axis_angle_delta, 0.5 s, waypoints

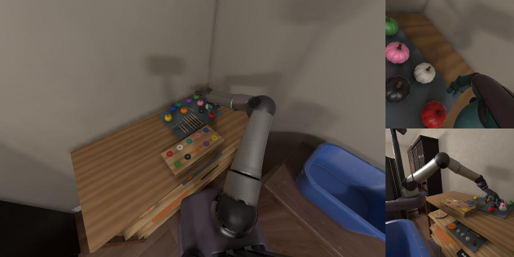R 731 -110 89, 0 0 -100, 73 -68 0, 71, tips 15 4 124, 24 90 126, 6 90 125, -10 40 66, -21 39 60. Base. Head -8 50. Camera 19 142 759, 63 -9 -77, -14 -99 0

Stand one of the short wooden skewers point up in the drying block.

position: 0.5 -0.3 -5.5; rotation: -0.01 -1.00 -0.04 0.3; gripper: 7.2; thumb: 0.0 0.0 0.0; index: 0.0 0.0 0.0; middle: 0.0 0.0 0.0; ring: 0.0 0.0 -0.1; little: 0.0 0.0 0.1
base: 0.0 0.0 0.0
